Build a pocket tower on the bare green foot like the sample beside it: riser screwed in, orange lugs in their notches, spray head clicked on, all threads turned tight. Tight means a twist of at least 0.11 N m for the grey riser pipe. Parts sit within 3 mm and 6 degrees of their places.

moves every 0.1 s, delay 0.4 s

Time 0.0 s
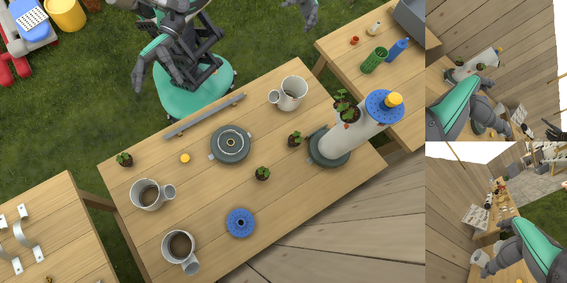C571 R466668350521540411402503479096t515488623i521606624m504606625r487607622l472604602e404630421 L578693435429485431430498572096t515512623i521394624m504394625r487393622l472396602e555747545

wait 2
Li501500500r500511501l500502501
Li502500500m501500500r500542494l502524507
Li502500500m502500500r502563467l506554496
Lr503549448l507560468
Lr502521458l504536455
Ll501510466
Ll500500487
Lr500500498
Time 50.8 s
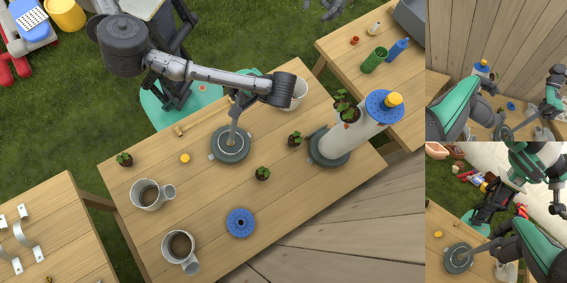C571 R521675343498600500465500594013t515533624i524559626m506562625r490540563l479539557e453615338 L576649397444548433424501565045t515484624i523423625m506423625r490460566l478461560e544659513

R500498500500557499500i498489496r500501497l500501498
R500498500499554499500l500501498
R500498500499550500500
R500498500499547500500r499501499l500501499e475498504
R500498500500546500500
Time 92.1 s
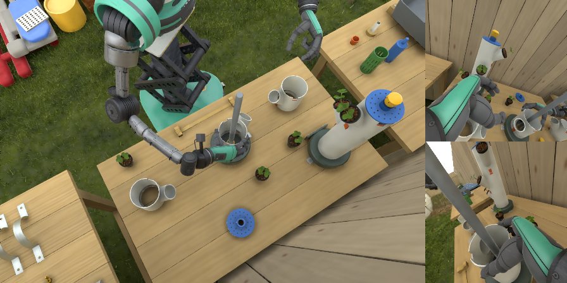C571 R521743340525554581595501470096t515488623i521605624m504602625r487598622l472596606e422726361 L576694397444548433424501564045t515484624i523423625m506423625r490460566l478461560e546715509

R500501500t498515503i500487504m501487501r500496501
Rt499505501i500496501m500496500r500499500l500501500
R500501500500500500500t499500500i499500500m500501500r500501500
R499500499t500499500i500501499r500502500
R496494490i500501499m500502500r500502500l500502499
R493486480t500499500i500502499m500502500r500502500l500502499
R490479472500501500500t500496498i500506496m500506498r500507499l500506497
R486478469500503500500t500490495i500512493m500511495r500514495l500512492
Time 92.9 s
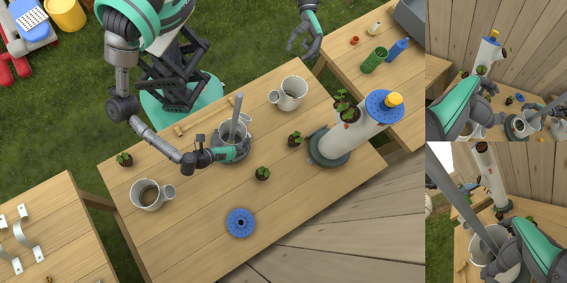C571 R521743340525554581595501469096t515486622i521606624m504603625r487599622l472597606e422726361 L575694397444548433424501564045t515484624i523423625m506423625r490460566l478461560e546715509

R477480470499509500500t500490493i500516489m500515491r500514493l500516489
R468483472498514500500t501490493i500514490m500513491r500514491l500512491
R463486475498518501500t499494495i500507494m500508494r500509493
R461488478498519501500t498497498i500501500r500506495l499505495
R462490479499520501500t500499499i500497503l499504496
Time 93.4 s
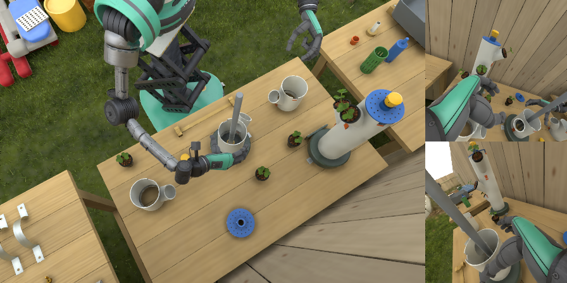C571 R516735328528554580594501466096t515478619i521616618m504613622r487611619l473606601e420722356 L576694397444548433424501564045t515484624i523423625m506423625r490460566l478461560e546715509

R462490479499520501500
R463491480499520501500i500498501
R462491480498520502500
R462492480499520502500
R462493480499520502500
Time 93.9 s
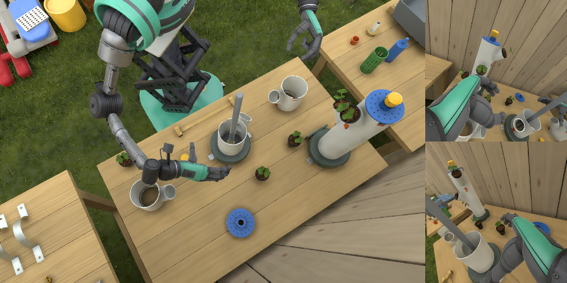C571 R499729317549557566580501440096t514470613i521625612m504623614r487623610l472617593e407722363 L575694397444548433424501564045t515484624i523423625m506423625r490460566l478461560e546715509

R462495481499519502500
R462497481499519502500
R462499482499520502500
R462501482499520502500
R463503484499520502500
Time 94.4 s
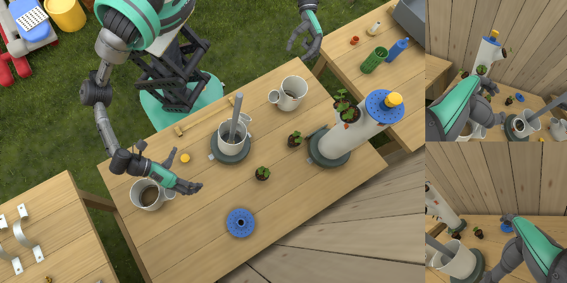C571 R481725305567560543553501415096t515471613i521623613m504623614r487623610l472618591e397723375 L575694397444548433424501564045t515484624i523423625m506423625r490460566l478461560e546715509

R464506487500520502500
R465509491500520502500
R466511495500520502500
R468514499500520502500
R470516502500520502500
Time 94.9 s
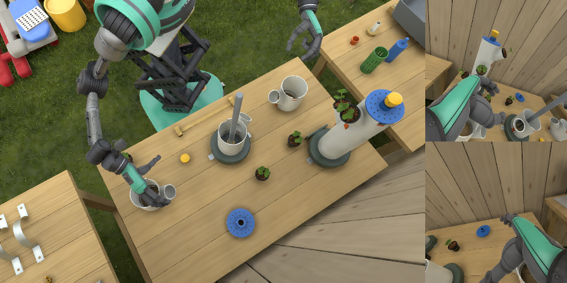C571 R461725295576563517521501402096t515471613i521623613m504623614r487623610l472618591e392723386 L575694397444548433424501564045t515484624i523423625m506423625r490460566l478461560e546715509

R471518505500520502500
R472519507500520502500
R474520509501520502500
R477519510501518502500
R483515508501514502500
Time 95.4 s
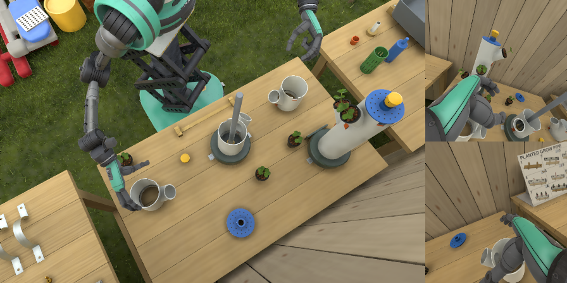C571 R444731292575566489485501401096t515471613i521623613m504623614r487623610l472618591e392726400 L575694397444548433424501564045t515484624i523423625m506423625r490460566l478461560e546715509

R489510506500509501500
R494506503500505500500
R497503501
hold
hold
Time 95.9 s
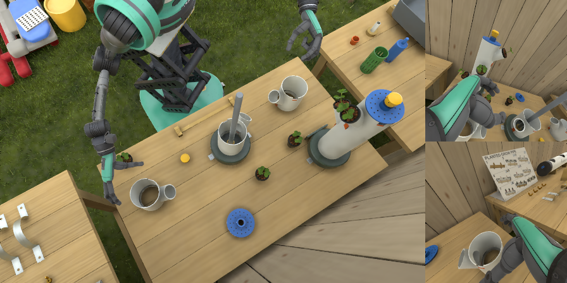C571 R431740295565568467454500411096t515471613i521623613m504623614r487623610l472618591e400731415 L575694397444548433424501564045t515484624i523423625m506423625r490460566l478461560e546715509

hold
R509509496501501501500t500505503i500495504m500495504r500497503l500495505
R517518491
R522523489i500495504m500495504r500496503l500495505
R520521489t500502501i500494503m500495503r500495503l500495504
R516518491i500494504m500495504r500495503
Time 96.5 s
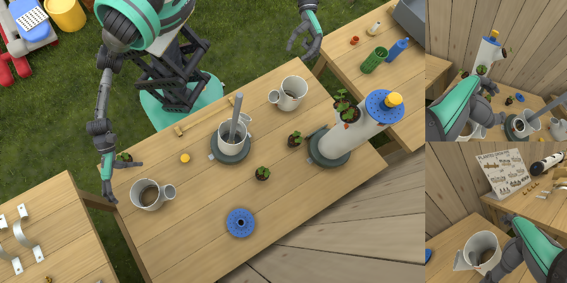C571 R429742296563568464450500413096t515471613i521623613m504623614r487623610l472618591e402731417 L575694397444548433424501564045t515484624i523423625m506423625r490460566l478461560e546715509

R513514493t500502501i500495503m500495503r500496503l500496503
R508508496t500504502i500496503m500495503r500497503l500493504
Rt500504503i500495503m500494503r500496503l500493504
Rt500504503i500499500m500495503r500495503l500496502
Rt500503502i500500499m500495502r500494503l500501500
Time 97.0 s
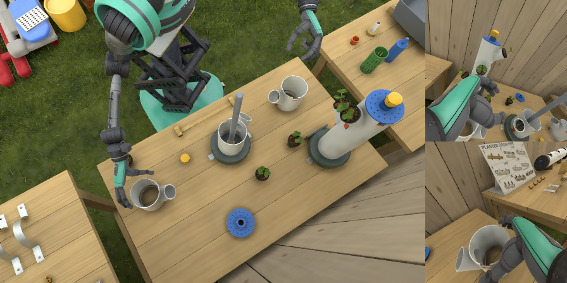C571 R438752291563569464449501414096t515476616i521614619m504615620r487617615l472609599e409735413 L576694397444548433424501564045t515484624i523423625m506423625r490460566l478461560e546715509

Rt500507504m500495501r500495503
Rm500495500r500495502l501500500
Rt500502501i500502499m500495500r500495501l501498501
Rt500512503i500496502m500496501r500497500l500499501
Rt500524504i499490503m500493501
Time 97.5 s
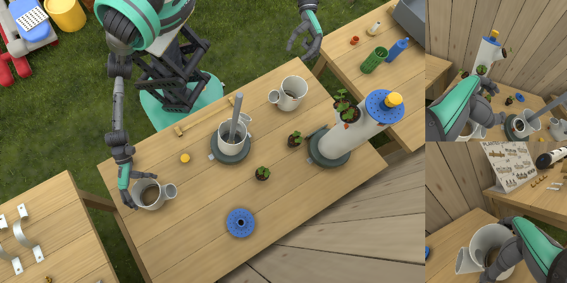C571 R440754290563569464449501414096t515482620i521610621m504607625r487610620l472603603e411736412 L575694397444548433424501564045t515484624i523423625m506423625r490460566l478461560e546715509

Rt500534504i499485504m500489501
Rt500529503i499486504m500485501r500499500
Rt500532504i500481506m500480500r500493501l500498501
Rr501494501
hold
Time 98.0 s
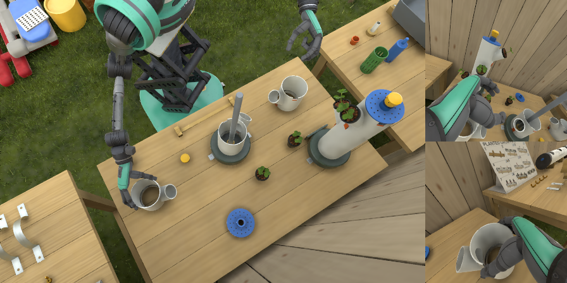C571 R440754290563569464449500414096t515490623i521609622m504606625r487604622l472602604e411736412 L575694397444548433424501564045t515484624i523423625m506423625r490460566l478461560e546715509

hold
hold
R500489499
R502475497
R508460490499499500500i499484504m501483501
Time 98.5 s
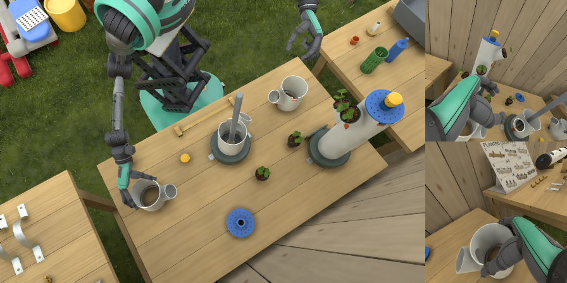C571 R440753290562569464449500414096t515489623i522608623m504605625r488602622l472598606e411736412 L575694397444548433424501564045t515484624i523423625m506423625r490460566l478461560e546715509

R514454484500497500500e494499466
R522454476500495500500t504535505i499485504r500497500e495497454
R527459469500494499500e499494447
R530462465499494499500
R531463465499493500500t504534505r500497501
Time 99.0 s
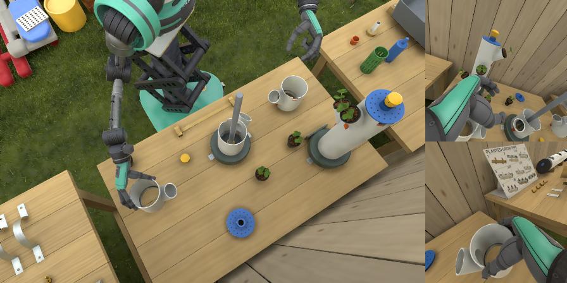C571 R442743287562569464450500413096t512489623i521606623m504604625r488601622l472598606e410736408 L575694397444548433424501564045t515484624i523423625m506423625r490460566l478461560e546715509

R531462466499493500500
R531461467500494499500
R531460470500493499500
R532458473499492500500
R533455480499490500500
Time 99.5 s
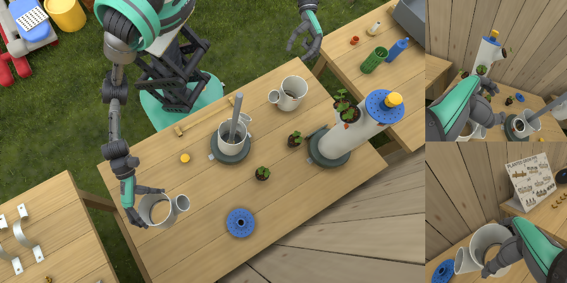C571 R457723271566569472460501408096t514488623i521607623m504604625r487600622l472598606e410733381 L575694397444548433424501564045t515484624i523423625m506423625r490460566l478461560e546715509

R533452488499489500500
R532450497500488499500
R531450505500487499500t504534504i500486503m499484500r499498500e505467472
R530450513499487500500e503468476
R528452520499486500500
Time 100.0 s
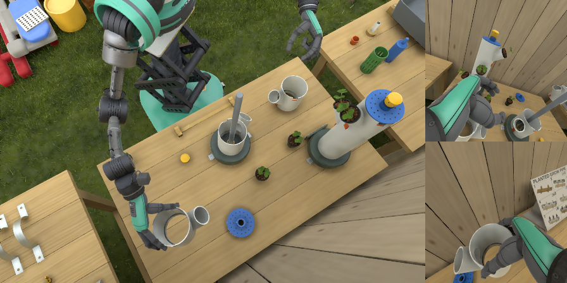C571 R473702258570569482474501403096t514488623i520607623m504603625r487600622l472598606e416720356 L575694397444548433424501564045t515484624i523423625m506423625r490460566l478461560e546715509

R526453526500486500500
R524454529500486500500t501533504i501487504m500483500r501497500
R522456533500486500500
R521458536500486500500
R520459538500485500500
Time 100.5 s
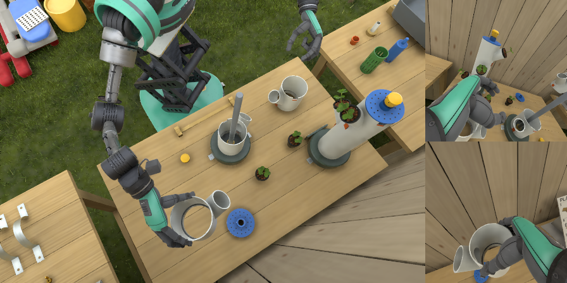C571 R489678263572569498497500400096t516489623i520606623m503604625r486600622l472598606e418703342 L575695397444548433424501564045t515484624i523423625m506423625r490460566l478461560e546715509

R519459539500485500500
R519460540500484499500t500533504r500497501
R519462541500484499500
R519464542500482499500
R519465542500481500500
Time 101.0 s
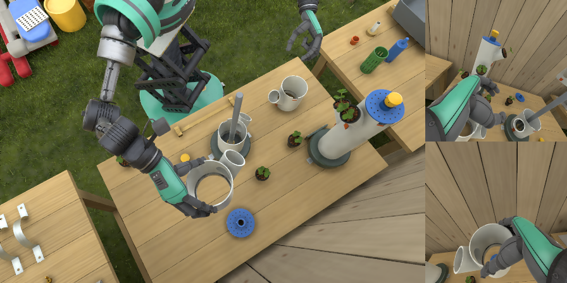C571 R500657281569570516522501402096t515489623i520607623m503603625r487599622l472598606e420689335 L575694397444548433424501564045t515484624i523423625m506423625r490460566l478461560e546715509

R519468541500480499500
R519472540500479499500
R517478537500479499500
R514482535500479499500
R511487531501479499500i501488504m500483501
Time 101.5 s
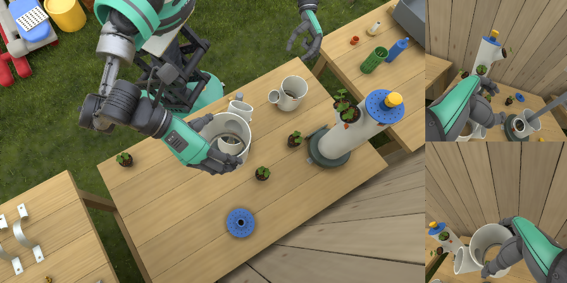C571 R511637305560571538553501415096t514489623i520607623m503603625r487599622l472598606e427674331 L575694397444548433424501564045t515484624i523423625m506423625r490460566l478461560e546715509

R510491528501479499500
R509496526501480499500e514495501
R507500524501480500500e509495501
R506502522501480500500
R506503522501480499500e512497501
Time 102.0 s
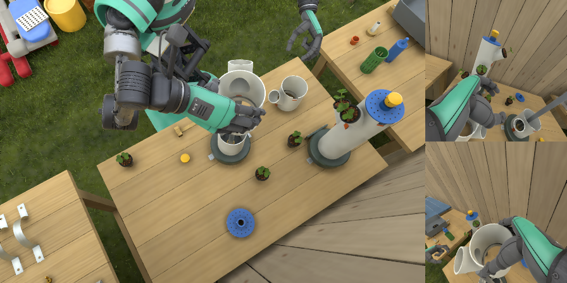C571 R517629321544570556578501437096t514489623i521608623m503603626r487599622l472598606e440670330 L575694397444548433424501564045t515484624i523423625m506423625r490460566l478461560e546715509

R507503523501480499500e510498502
R506506522501480499500e507497501
R505518520500482500500t502532504e499505500
R504535516500486500500
R502548509500492500500
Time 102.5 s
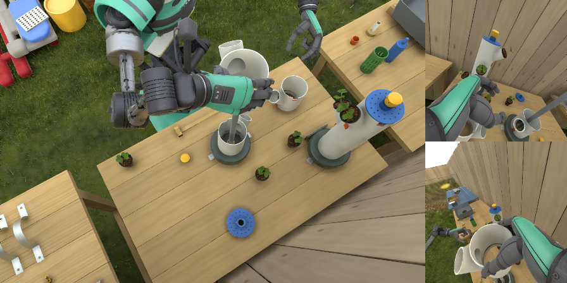C571 R520630335520569570596501472096t514489623i521609623m503603626r487599622l472598606e448668331 L575695397444548433424501564045t515484624i523423625m506423625r490460566l478461560e546715509

R500554503
R499558500
R499558501
R500558501
R500558501
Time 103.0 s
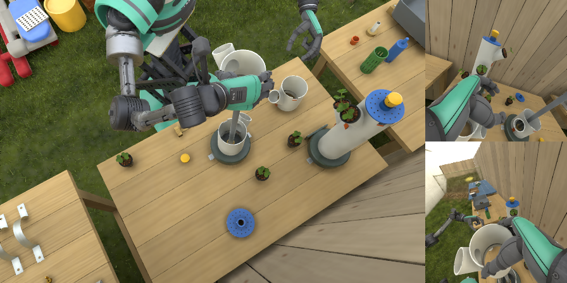C571 R522645342505569572600500493096t514488623i521608623m503603626r487599622l472598606e445674331 L576694397444548433424501564045t515484624i523423625m506423625r490460566l478461560e546715509

R500559500
R499559500t503532504i500487503
R500557500
R500552500
R500540500
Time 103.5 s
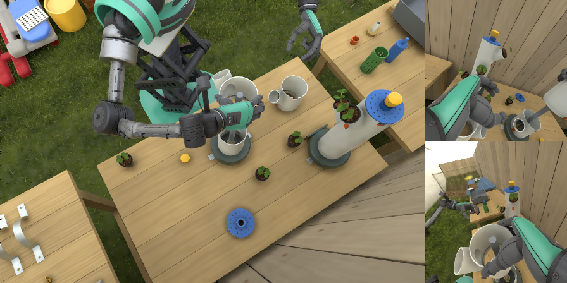C571 R521679342505568573600500493096t514488623i521608623m503603626r487599622l472598606e427689334 L576694397444548433424501564045t515484624i523423625m506423625r490460566l478461560e546715509

R499528500
R500514500
hold
R500500501
hold
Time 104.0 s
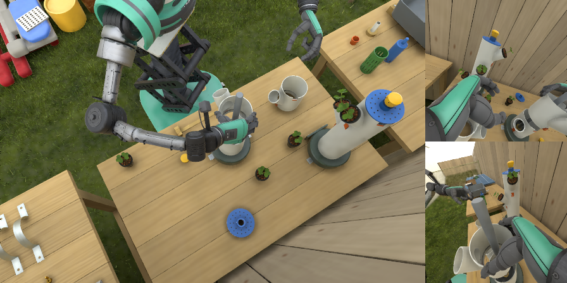C571 R521702342505568573600500493096t515488623i520606623m503603626r487599622l472598606e420696338 L576694397444548433424501564045t515484624i523423625m506423625r490460566l478461560e546715509

Ri501491503
R499499500
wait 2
R500502499498500501500
R501505499496501502500
R501506499495501502500t501531504m500482500
R501506499495501501500
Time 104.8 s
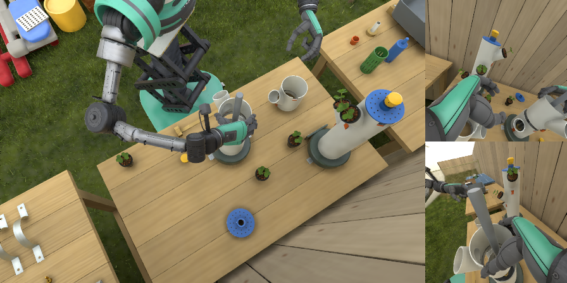C571 R521704342505568573600500493096t515488623i520607623m503603626r487599622l472598606e420697338 L575694397444548433424501564045t515484624i523423625m506423625r490460566l478461560e546715509

R501507499496501501500
R501509499497501501500
R500509499
R500508500
R500507500
